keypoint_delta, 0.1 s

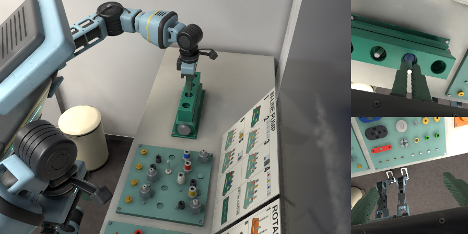R -198 604 346, 0 100 0, -17 0 -99, 110. L 44 832 1043, 1 100 -1, -16 -1 -99, 9. Base. Camera 982, -1 69 72, 100 1 0

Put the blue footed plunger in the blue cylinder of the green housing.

R500500500 L501518500501500509499500492 B500500500
